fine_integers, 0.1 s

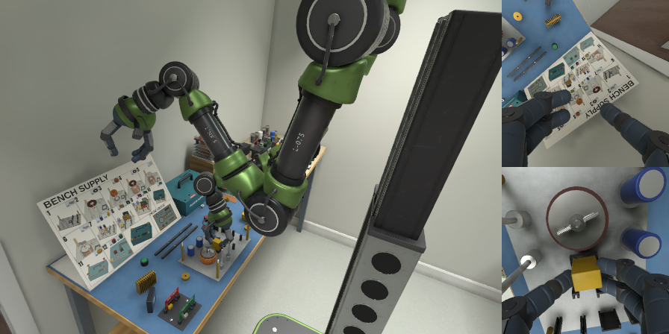R 386 45 845, 6 -2 -100, 100 -6 6, 20, tips 0 -18 144, 12 20 145, -12 20 145. L 533 267 1243, 37 4 -93, 64 71 29, 31, tips 0 25 145, 12 -23 146, -12 -23 146. Base. Camera -1 706 1556, 35 -82 -46, -89 -44 9
38604,4475,84521,22518,21154,460,2029,0,-1782,14361,1151,1953,14470,-1152,1960,14512,53296,26748,124283,10512,25869,2579,3076,0,2452,14511,1152,-2342,14641,-1152,-2326,14619,0,0,0

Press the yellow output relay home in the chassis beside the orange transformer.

38510,4426,82995,22483,21161,439,529,0,1612,12371,1151,-743,13387,-1152,-741,13316,53397,26784,124252,10519,25885,2569,3059,0,2476,14499,1152,-2299,14631,-1151,-2337,14613,-3,-4,-1
